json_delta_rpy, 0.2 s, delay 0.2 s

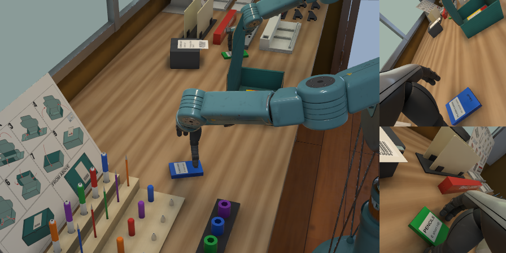R 628 -450 15, 2 -3 -100, 51 -86 3, 67, tips 15 6 124, 21 87 125, 4 88 126. L 582 332 96, 2 -3 -100, -50 87 -3, 96, tips 16 21 118, 21 -114 119, 4 -115 120. Base. Camera 274 1372 879, 24 -80 -55, -96 -29 1

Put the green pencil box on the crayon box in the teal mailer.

{"right": {"grip": 0.46, "index": {"index_x": 0.0, "index_y": -2.9, "index_z": 0.0}, "middle": {"middle_x": 0.0, "middle_y": -3.2, "middle_z": 0.0}}}
